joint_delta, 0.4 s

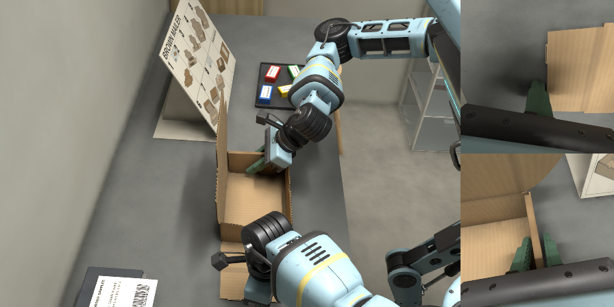R joints 99 30 -93 111 31 -86 81, 551 -119 27, 62 -10 -77, 2 -99 15, 23. L joints 103 48 -89 98 78 -83 37, 516 268 12, 0 2 -100, -24 -97 -2, 0. Torso joints 398. Base. Camera 544 815 901, 5 -74 -67, -100 -7 1

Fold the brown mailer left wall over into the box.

R493495491492481503508500 L499486500497497500508500 B500500500
